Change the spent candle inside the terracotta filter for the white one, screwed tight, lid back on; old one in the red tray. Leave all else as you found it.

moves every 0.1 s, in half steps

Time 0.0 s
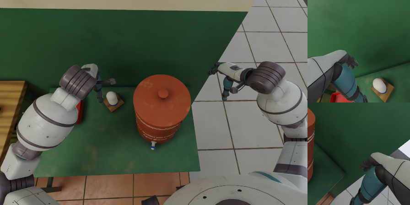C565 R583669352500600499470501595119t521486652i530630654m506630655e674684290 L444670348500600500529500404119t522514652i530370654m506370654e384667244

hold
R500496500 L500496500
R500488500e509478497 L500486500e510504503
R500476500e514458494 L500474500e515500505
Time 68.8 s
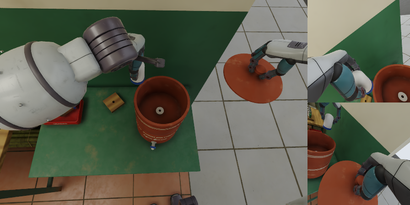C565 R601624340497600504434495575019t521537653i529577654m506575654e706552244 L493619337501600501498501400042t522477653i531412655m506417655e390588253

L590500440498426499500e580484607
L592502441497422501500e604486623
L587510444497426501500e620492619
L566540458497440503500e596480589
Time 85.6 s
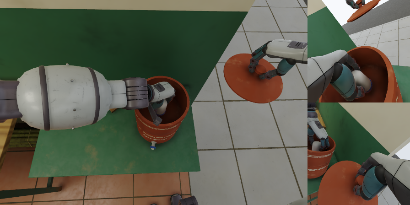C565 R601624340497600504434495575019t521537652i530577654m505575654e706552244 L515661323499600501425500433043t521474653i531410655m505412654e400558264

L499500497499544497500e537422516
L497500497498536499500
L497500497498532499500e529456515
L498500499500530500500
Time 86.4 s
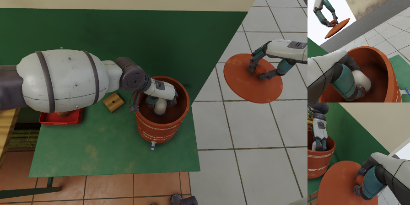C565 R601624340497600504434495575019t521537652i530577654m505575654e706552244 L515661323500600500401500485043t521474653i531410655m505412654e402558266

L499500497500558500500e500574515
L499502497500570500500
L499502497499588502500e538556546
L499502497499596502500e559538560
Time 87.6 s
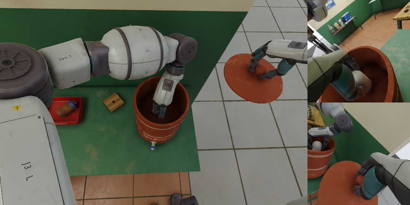C565 R601624340497600504434495575019t521537652i530577654m505575654e706553244 L515661323501600500535500593043t522475653i530411655m505413654e436575294

L498500499501598503500
L498500499501588503500e537474516
L500500500503572503500
L500500500503544503500
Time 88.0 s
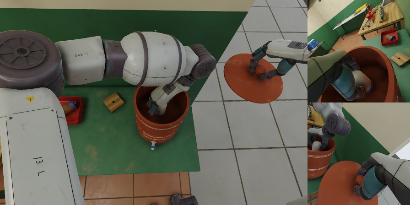C565 R601624340496600504434495575019t521537652i530577654m505575654e706553244 L515662322501600500582500557043t523475653i531411655m505413654e443570297

hold
hold
L498500499500500500500
hold
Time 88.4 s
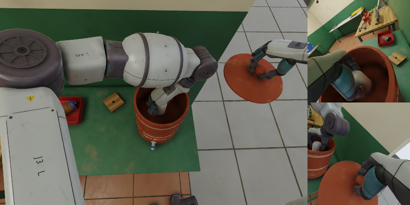C565 R601624340496600504434495575019t521537652i530577654m505575654e706553244 L515662322501600500584500555043t522475653i530411655m505413654e444570298

Lt501480496i499514497m501506498
L500500500500502500500t500497500i500502500m500501500
L500500500500504500500t500501500i500499500m500499500
hold
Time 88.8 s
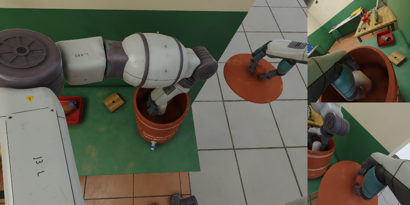C565 R601624340497600504434495575019t521537652i530577654m505575654e706553244 L515662322501600500585499553046t522477654i530409655m505412655e444570298

Lt500500499i500499500m500499500
Lt500501500m500499500
Lt500504500i500496500m500496500
Lt500506500i500493499m500491499
L498500499502492501500t499504500m500492500
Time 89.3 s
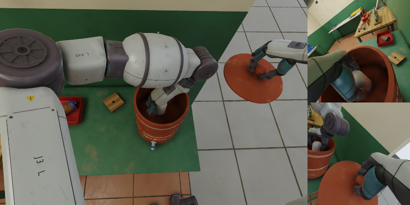C565 R601624340496600504434495575019t521537652i530577654m505575654e706553244 L515662323500600500584500554056t522481653i530403655m505405654e444570298

L499500497500472500500t499501500i499498500m500496500e498504499
L501500498500452500500
L500498500500434500500
L498500499500420500500t500499500i500501500e469522486
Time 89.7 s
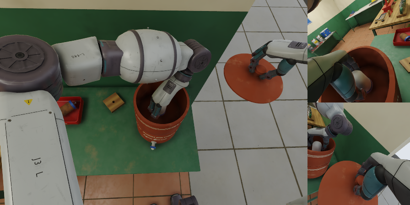C565 R601624340496600504434495575019t521537652i530577654m505575654e706553244 L515662322500600501556500583058t521481653i530403655m505403654e441573297

L498500499500408500500e458518480
L498500499501402498500e444518472
L499502497499402497500
L498498499499402497500e427514458
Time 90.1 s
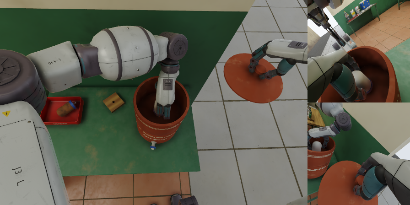C565 R601624340496600504434495575019t521537652i530577654m505575654e706552244 L515662322499600500486500599057t522481653i530403655m505403654e431577292

L497500497499402497500
L498498499501402498500e417502443
L499498497501400496500e417492436
L498498499501400496500
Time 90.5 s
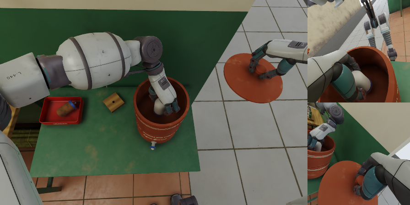C565 R601624340496600504434495575019t521537652i530577654m505575654e706552244 L515662322499600500422499563057t522481653i530403655m505403654e415577281

L499500497501402496500e427480433
L499498497503406497500
L499496497503416499500e457448451
L501498498501424498500
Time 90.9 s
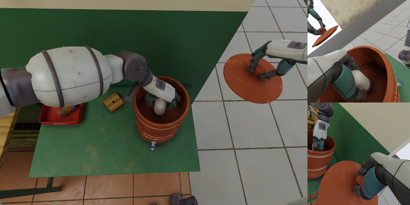C565 R601624340496600504434495575019t521537652i530577654m505575654e706552244 L514662322499600499400499501057t522481653i530403655m505403654e403569269

L501496498503438497500e489428476
L501498498503454497500
L501500498503464499500
L501500498502468501500e529424507
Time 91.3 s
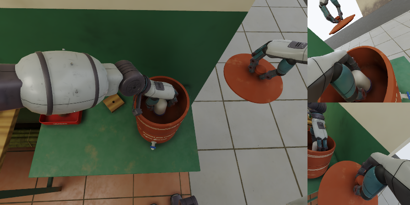C565 R601624340497600504434495575019t521537652i530577654m505575654e706553244 L514662322500600500406500466057t522481653i530403655m505403654e403554266

L499498497502468501500e531426508
L499498497500468500500e513462500
Re501500498 L501500496500464500500e478528489
L499500497500458500500e456582480
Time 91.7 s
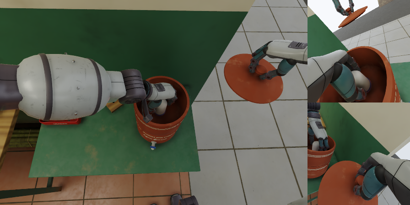C565 R601624340496600504434495575019t521537652i530577654m505575654e706553244 L515662322500600499418499443057t522481653i530403655m505403654e405548266

L496498501502454501500
L496498501502452501500
L502496501503446499500
L504500499500430500500e499566510
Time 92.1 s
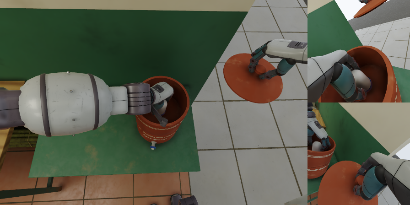C565 R601624340497600504434495575019t521537652i530577654m505575654e706553244 L514662322500600499447500415057t522481653i530403655m505403654e398565263

L502500501502416501500
L500498500502408501500e541548549
L501504498499404502500e560536569
L500500500501402503500
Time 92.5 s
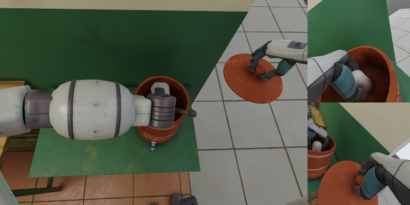C565 R601624340497600504434495575019t521537652i530577654m505575654e706553244 L514662323502600500514500401057t522481653i530403655m505403654e405576272

L503500497501404504500e585528577
L503500497499416504500e583510568
L503500499499436504500
L499502496499466504500
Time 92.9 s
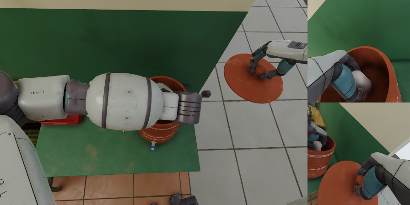C565 R601624340497600504434495575019t521537652i530577654m505575654e706553244 L515662323502600501564500423057t522481653i530403655m505403654e420581284

L499500496499490504500
L499500497
hold
Lt500498500i500502500m501502500
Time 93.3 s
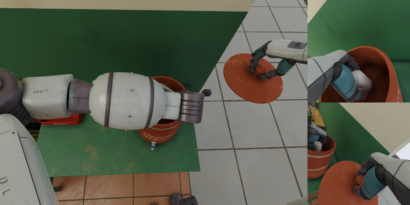C565 R601624340497600504434495575019t521537652i530577654m505575654e706553244 L514662322500600501565500424057t522481653i530403655m505403654e422582286

Lt500495500i500505500m501505500
Li500505500
Lt500495500i500506500m500505500
Lt500496500i500506500m500505500
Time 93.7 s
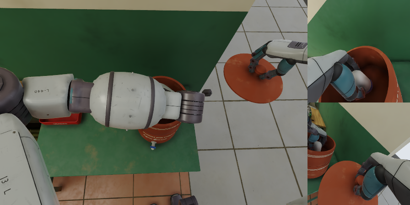C565 R601624340496600504434495575019t521537652i530577654m505575654e706553244 L514662322500600500565500424048t522477653i530408655m506409654e422582286

Lt500501500i500501500m500505500
Lm500505500
Lt500493499i500506499m500501500
Lt501480496i500514497m500504498
Lt502469493i500521495m500509497
L499500497500504500500t502468491i499522494m500510496
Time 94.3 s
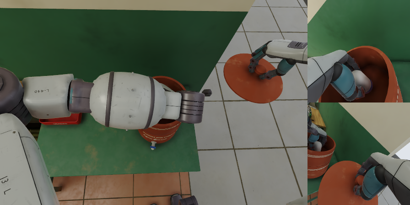C565 R601624340497600504434495575019t521537652i530577654m505575654e706553244 L514662322500600500565500424043t522475653i530410655m506412654e422582286

L498498499500520500500i499523494m500511497e485482489
L498498499500540500500t502469492
L496500499500562500500e447470460
L498500499501578498500
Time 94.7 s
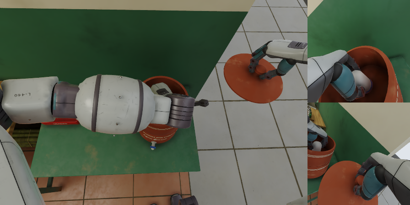C565 R601624340496600504434495575019t521537652i530577654m505575654e706553244 L514662323499600500534500406043t522475653i530410655m505413654e416577281

Rt502514497i499489497m501495498 L499500497499590497500e425466432
L497500497499596497500
L497500497501598498500e438460430
L497500497501594498500
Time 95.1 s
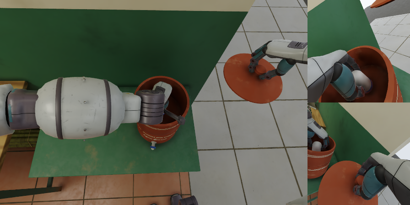C565 R601624340496600504434495575019t522537653i529577654m506575654e706553244 L514662323499600500464500407043t522474653i530410655m505413654e402569268

L497500497499582497500e479442466
L497500495499572497500
L499502496499566497500e522410503
L499500496499552497500
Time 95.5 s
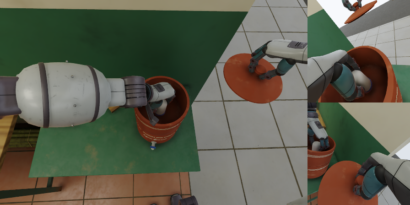C565 R601624340496600504434495575019t522537653i529577654m506575654e706553244 L514662323500600501422501438043t521474653i530410655m505412654e402554264

L497500497498538499500e542422520
L497500497498532499500e531454516
L497500497498532499500e505500506
L497500497498532499500e477550495
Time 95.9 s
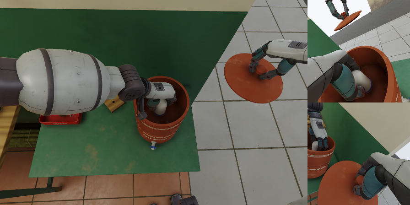C565 R601624340496600504434495575019t522537653i529577654m506575654e706553244 L515662323500600501409500459043t521474653i530410655m505413654e407545267

L497500497498532499500e465584491
L497500497500542500500
L499500497500552500500
L499500497498556499500
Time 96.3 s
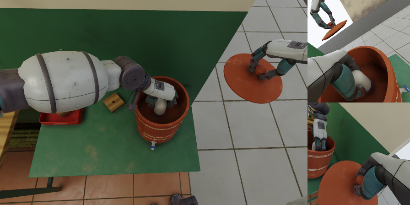C565 R601624340497600504434495575019t522537653i529577654m506575654e706553244 L514662323500600501400500492043t521474653i530410655m505413654e401564266

L499500497497564501500e512564523
L499500497499578502500e532552539
L499502497500590500500e547542550
L499500497499596502500
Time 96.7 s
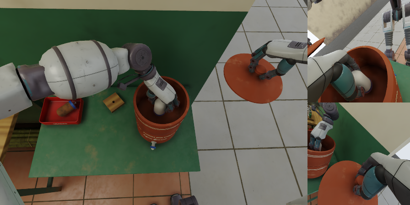C565 R601624340497600504434495575019t522537653i529577654m506575654e706553244 L514662323501600501414500551043t520474653i530410655m505412654e406576273

L499500497499598502500t505469491e574516565
L499500497499598502500
L499500497499598504500e581498561
L499500497501598504500e581486555
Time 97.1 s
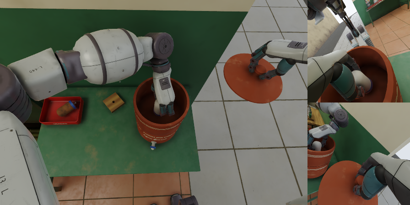C565 R601624340497600504434495575019t522537653i529577654m506575654e706553244 L515662323501600500471500596043t521474653i530410655m505413654e422579286

L499500497501600503500e584468552
L499500497501600503500e577462543
L499500497501598503500
L498500499503598503500e555476526
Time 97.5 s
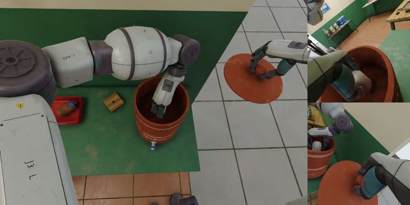C565 R601624340497600504434495575019t522537653i529577654m506575654e706553244 L515662322502600499544500590042t522475653i530410655m505414654e437574295

L498500499503594503500e545468518
L498498499503580503500
L498498499501558503500
L498498499502528501500
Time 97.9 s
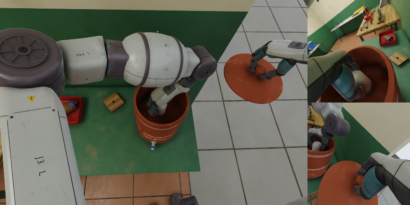C565 R601624340496600504434495575019t522537653i529577654m506575654e706553244 L515662322500600500583500555042t522475653i530410655m505413654e444569298

hold
L498498499500500500500
Rt500514496m500496498
hold
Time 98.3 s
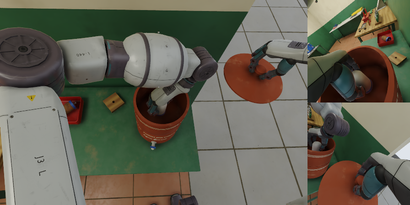C565 R601624340496600504434495575019t521537653i529577654m506575654e706553244 L515662322500600500584500554042t522475653i530410655m505413654e444569298

Lt501480496i499514497m501506498
L498498499502502501500t500497500i500502500m500501500e502492501
Lt500501500i500499500m500499500e504492501
hold
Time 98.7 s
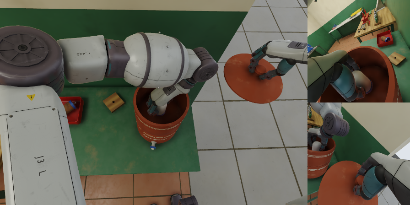C565 R601624340496600504434495575019t521537653i529577654m506575654e706553244 L514662322500600500585500553046t522477653i530409655m505412655e444568298

L500500500t501500500i500499500m500499500
Li500499500m500499500
Lt501503500i500496500m500496500
Lt500505500i500492500m500490500
L501500498500492500500i500495500m501491500
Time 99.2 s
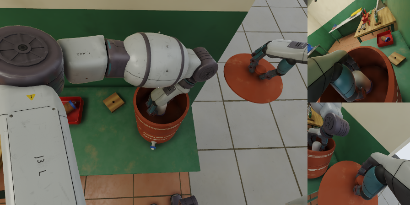C565 R601624340497600504434495575019t521537653i529577654m506575654e706553244 L514662322500600500585500553053t522480653i530405655m505408655e444568298

L501500498500474500500t499502500i500498500m501495500
L499500497501452498500i500501500e489516496
L499500497501432498500t500499500m500501500
L496500499500418500500t500499500e469520486
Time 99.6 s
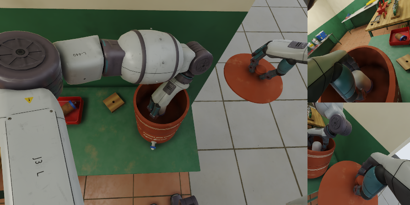C565 R601624340496600504434495575019t521537653i529577654m506575654e706553244 L515662322500600501562499578059t521482653i530403655m506403655e442572297

L496500499498410499500
L498498499499404497500e444518472
L498502499499400497500
L498498499501400498500e427512458
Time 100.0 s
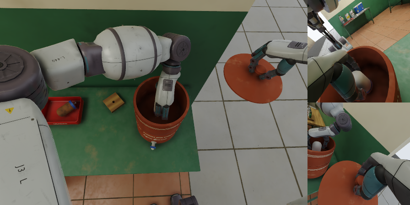C565 R601624340496600504434495575019t521537653i529577654m506575654e706553244 L515662322499600501496499600058t522481653i530403655m506403655e431576292

L497500497499402497500e421506450
L496498499499402496500
L498500499502400494500e414500435
L499500497502400494500
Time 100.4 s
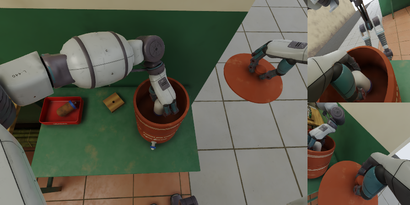C565 R601624340496600504434495575019t521537653i529577654m506575654e706553244 L514662322500600500429500570058t522481653i530403655m506403655e414576280

L499498497502400494500e422478427
L497498497504406495500
L499496497506422495500e454452448
L499500496504434495500e473442464
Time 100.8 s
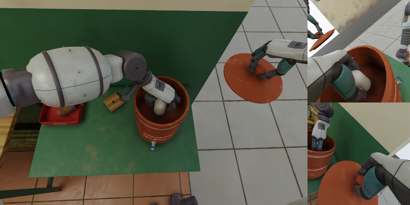C565 R601624340496600504434495575019t521537653i529577654m506575654e706553244 L514662322501600502400500510058t522481653i530403655m506403655e402569268

L501498498503442497500
L501496498505454497500
L501498496503466499500e517428499
L501498498503472499500
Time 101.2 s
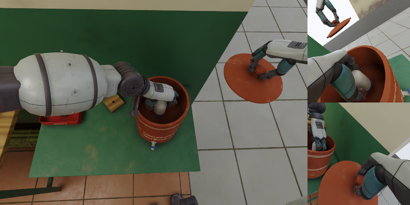C565 R601624340496600504434495575019t521537653i529577654m506575654e706553244 L514662322501600504404502473058t522481653i530403655m506403655e403553266

L500498500502474501500
L499500496500474500500e527446507
L499500497500474500500
L499500496500472500500e474534490
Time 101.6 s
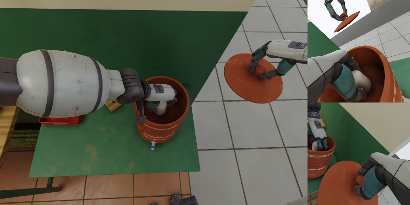C565 R601624340496600504434495575019t521537653i529577654m506575654e706553244 L515662322500600505411502455058t522481653i530403655m506403655e408543267

L498498499500460500500
L498500499500446500500
L497498501500438500500e466598487
L499498502501428498500
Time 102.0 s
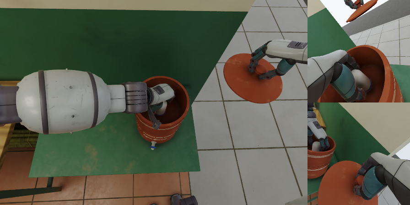C565 R601624340497600504434495575019t521537653i529577654m506575654e706553244 L514662322499600503433501426058t522481653i530403655m506403655e399562263

L503498503501416498500e508572521
L502500501498406499500
L502498501498402499500e554546561
L500502500498400499500e570538572
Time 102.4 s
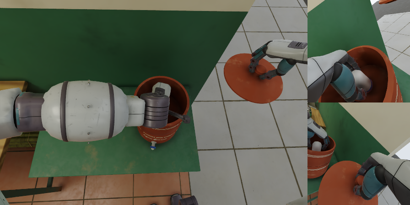C565 R601624340497600504434495575019t521537653i529577654m506575654e706553244 L514662322500600500495500400058t522481653i530403655m506403655e404575271

L501500498500402500500
L501502496499410502500e578540566
L501500498499424504500e572520556
L501500496499450504500e553500540
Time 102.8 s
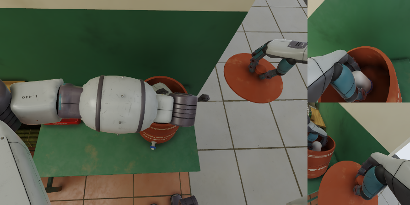C565 R601624340497600504434495575019t521537653i529577654m506575654e706553244 L514662323502600501558500419058t522481653i530403655m506403655e418583283

hold
L499500497499496504500
hold
Li500501500
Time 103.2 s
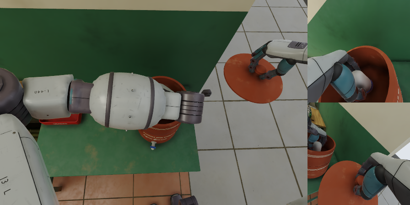C565 R601624340497600504434495575019t521537653i529577654m506575654e706553244 L514662322500600501566501425058t522481653i530403655m506403655e422582286

Lt500496500i500504500m500504500
Lt500495500i500505500m500505500
Li500506500m500505500
Lt500496500i500506500m500505500
